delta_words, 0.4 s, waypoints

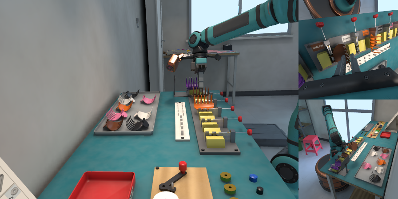R 230 272 1066, -5 90 -44, -8 -45 -89, 15. Camera 365, -2 29 96, 100 5 0

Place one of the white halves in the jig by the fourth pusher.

R left 66 up 17 away 14 tipaway 5 ccw 15 open 4
